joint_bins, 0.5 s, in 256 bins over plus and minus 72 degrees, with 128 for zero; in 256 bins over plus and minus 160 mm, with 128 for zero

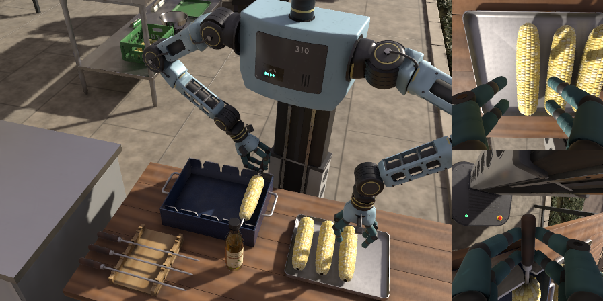R joints -6 64 -83 128 -159 31 149, 43 -86 70, -14 56 -81, -19 79 58, 12, tips 18 -13 130, 19 15 130, -19 14 130, -19 -14 131. L joints 60 80 -115 132 -138 57 -9, 237 284 104, 1 0 -100, 21 -98 0, 52, tips 19 34 131, 19 -34 131, -19 -34 131, -19 34 131. Torso joints 927. Base. Camera 1095 347 1068, -68 -37 -64, -48 88 -1

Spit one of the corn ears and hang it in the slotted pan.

124 123 133 120 133 126 120 0 128 128 128 128 128 128 128 128 128 128 128 128 128 128 128 128 128 128 128 119 128 128 128 128 128 128 128 128 128 128 128 128 128 128 128 128
